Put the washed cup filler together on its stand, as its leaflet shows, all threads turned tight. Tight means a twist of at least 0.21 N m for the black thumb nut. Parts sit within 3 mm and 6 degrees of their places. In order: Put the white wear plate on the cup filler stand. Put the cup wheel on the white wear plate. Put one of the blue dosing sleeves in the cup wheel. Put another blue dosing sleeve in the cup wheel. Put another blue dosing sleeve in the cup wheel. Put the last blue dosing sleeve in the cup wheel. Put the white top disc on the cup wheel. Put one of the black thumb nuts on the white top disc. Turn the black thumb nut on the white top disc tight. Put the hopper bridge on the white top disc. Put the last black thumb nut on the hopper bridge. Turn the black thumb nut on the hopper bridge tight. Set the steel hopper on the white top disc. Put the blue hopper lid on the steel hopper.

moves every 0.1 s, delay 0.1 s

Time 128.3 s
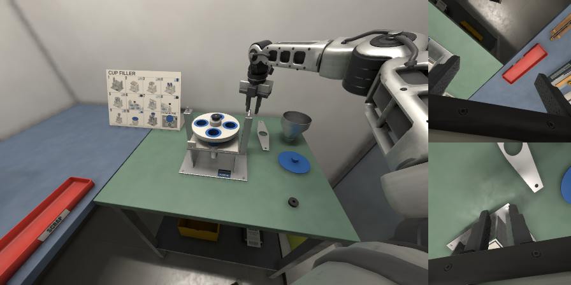C540 R541572388506599510587500450028e573511319 L434495269500600500407500463110e401470211 E478540

R529542523503483499500
R528542522503483499500
R525543520503484500500
R521543518503486500500
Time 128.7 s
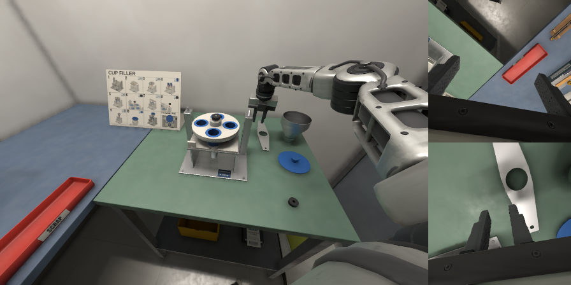C540 R554590398504599515596500473028e572522321 L434495269500600500407500463110e401470211 E478540

R513537512502491500500
R505529506501496500500
R501516502
hold
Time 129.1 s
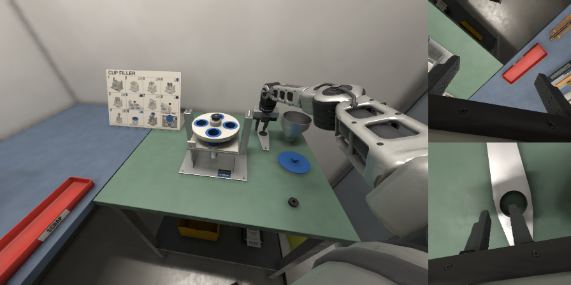C540 R559605402503599517599500484028e568533323 L434495269500600500407500463110e401470211 E478540

hold
hold
R500506502
R499512503500499500500
R499515502
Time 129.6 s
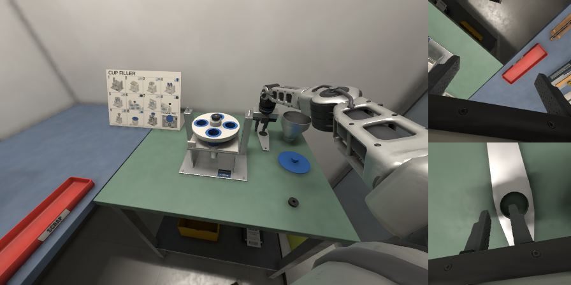C540 R559606402503598517599500484028e566535323 L434495269500600500407500463110e401470211 E478540

R500512500
R500507500
R500503500
hold
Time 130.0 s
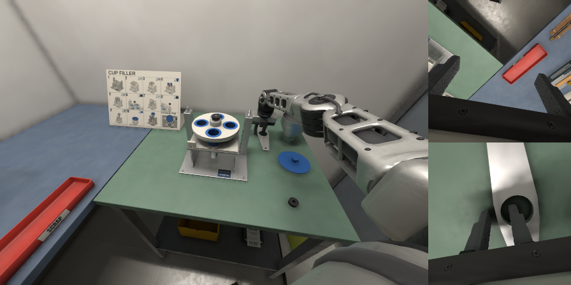C540 R559611403502598517599500485028e563539323 L434495269500600500407500463110e401470211 E478540

R500500500500500499472
hold
hold
hold
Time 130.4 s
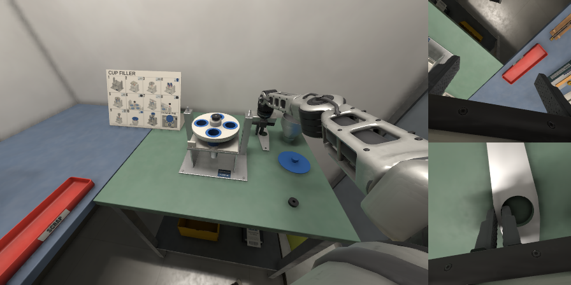C540 R558611403503598517599500485008e562539323 L434495269500600500407500463110e401470211 E478540

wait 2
R500487500
R500472500
R501457500
R500449499
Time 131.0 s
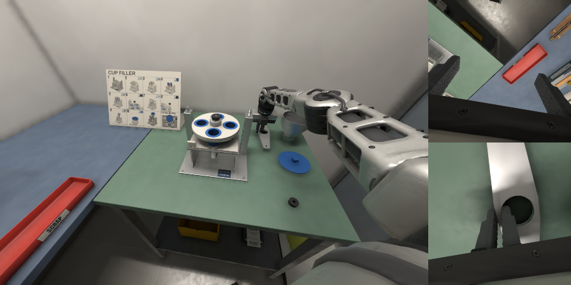C540 R558605403503598517599500485008e565535323 L434495269500600500407500463110e401470211 E478540

R500445500
R499445500500501500500
R495446498500504500500e499471498
R491446495500508500500
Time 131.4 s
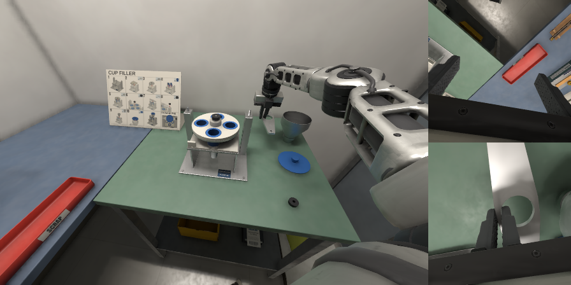C540 R558583403503598517599500484008e570524322 L434495269500600500407500463110e401470211 E478540

R486447493500511500500
R482450491500514500500
R478453490500518500500
R475457488500521500500
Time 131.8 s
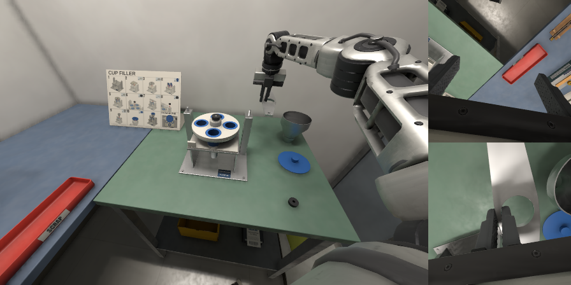C540 R553561400505598517595500469008e568512321 L434496269500600500407500463110e401470211 E478540

R471468486499524500500
R469480485499526500500
R468491485500526500500
R468497484500526500500
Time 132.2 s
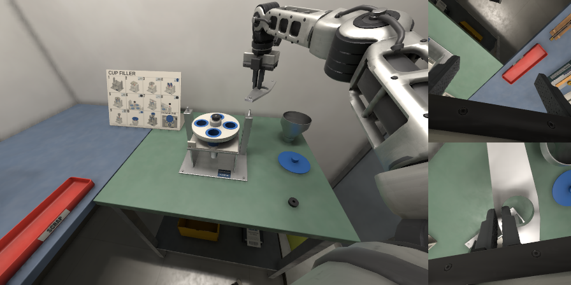C540 R541547394511599513578500438008e560505320 L434496269500600500407500463110e401470211 E478540

R468499484500526500500
R467499484500527500500
R467499484500527500500
R468499484499526500500
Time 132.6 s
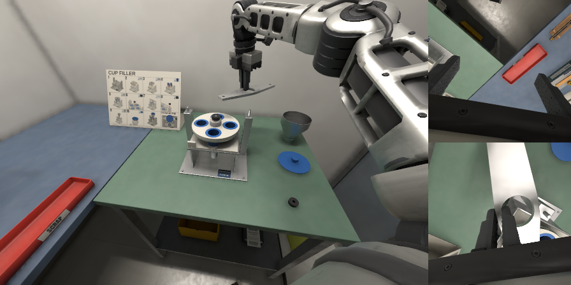C540 R527546388515598509549500413008e553503320 L434496269500600500407500463110e401470211 E478540

R468499484499526500500
R467500484500527500500
R468503484500526500500
R470507485499524500500
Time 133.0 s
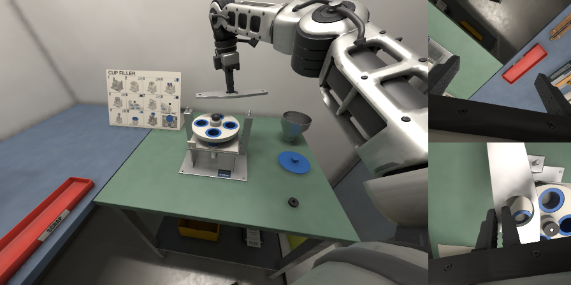C540 R513546381517599502511500401008e543503320 L434496269500600500407500463110e401470211 E478540

R480515490499516500500
R490520495500508500500
R498514499
R500505499
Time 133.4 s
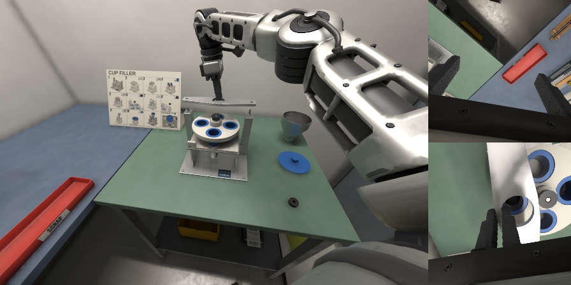C540 R504552377517598497486500401008e537506320 L434496269500600500407500463110e401470211 E478540

hold
hold
R500501500
R500503500500500499500
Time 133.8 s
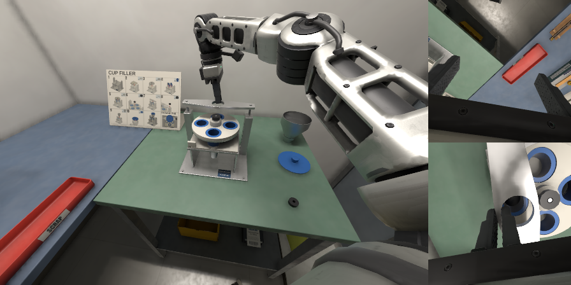C540 R504554377517599497486500401008e538506320 L434496269500600500407500463110e401470211 E478540

R500507500
R500511499e502500500
R501513499
R500510500
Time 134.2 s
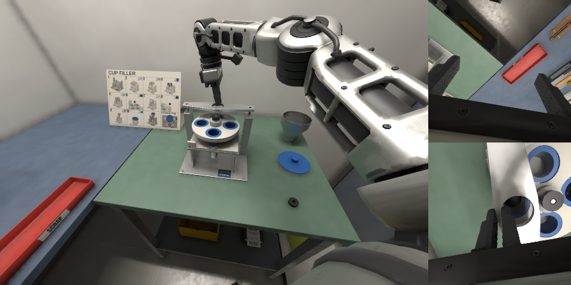C540 R504557376518598497486500401008e538507321 L434496269500600500407500463110e401470211 E478540

R500507500
hold
hold
hold
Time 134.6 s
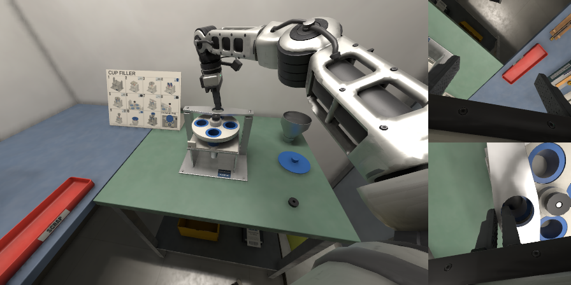C540 R504560377518598497486500401008e539508321 L434496269500600500407500463110e401470211 E478540

hold
R500502500
R500505500
hold
hold
